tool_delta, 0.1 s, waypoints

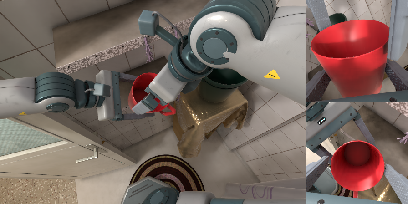R -37 323 222, -43 86 28, 56 1 83, 128. L -60 401 248, 67 68 31, 9 35 -93, 104. Camera 824, -9 86 50, 99 10 0

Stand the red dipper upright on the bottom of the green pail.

R500500505500500502501 L501500500500500500498
